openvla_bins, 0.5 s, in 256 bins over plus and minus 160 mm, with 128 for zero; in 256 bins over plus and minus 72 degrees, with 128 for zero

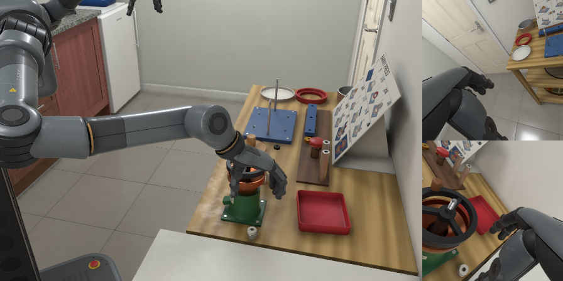R 100 112 923, 3 87 49, 98 -11 15, 78, tips 17 0 124, 28 94 125, 6 94 125, -17 94 121. L -250 -488 1503, 0 87 50, -88 24 -40, 96, tips 17 13 122, 29 -106 123, 6 -107 125, -18 -107 121. Camera 705, -1 -87 -50

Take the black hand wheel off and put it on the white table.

120 66 164 127 128 128 255 128 118 124 129 138 125 128 138 126 127 140 126 128 128 128 128 128 128 255 128 128 128 128 128 128 128 128 128 128 128 128
